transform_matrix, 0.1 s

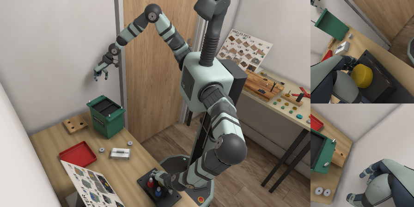R 556 -293 261, -1 0 -100, 100 8 -1, 27, tips 13 12 104, 13 66 105, 5 37 62, -8 34 55. L 317 322 39, 0 -1 -100, -43 90 -1, 81, tips 13 19 98, 17 -98 99, 3 -99 100, -11 -99 96. Base. Camera 522 793 974, -21 -73 -65, -97 23 6
right matrix: -0.077 0.997 -0.007 0.556 0.997 0.077 -0.004 -0.293 -0.003 -0.007 -1.000 0.261; gripper: 0.027; thumb: 0.013 0.012 0.104; index: 0.013 0.066 0.105; middle: 0.005 0.037 0.062; ring: -0.008 0.034 0.055
left matrix: -0.902 -0.433 0.001 0.317 -0.433 0.902 -0.006 0.322 0.002 -0.006 -1.000 0.039; gripper: 0.081; thumb: 0.013 0.019 0.098; index: 0.017 -0.098 0.099; middle: 0.003 -0.099 0.100; ring: -0.011 -0.099 0.096
base: 0.000 0.000 0.000

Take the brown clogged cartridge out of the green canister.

right matrix: -0.076 0.997 -0.006 0.555 0.997 0.076 -0.002 -0.293 -0.001 -0.006 -1.000 0.261; thumb: 0.013 0.011 0.104; middle: 0.005 0.036 0.062; ring: -0.009 0.033 0.056
left matrix: -0.902 -0.432 0.000 0.316 -0.432 0.902 -0.006 0.321 0.002 -0.006 -1.000 0.062; thumb: 0.012 0.020 0.098; index: 0.018 -0.098 0.099; middle: 0.003 -0.098 0.100
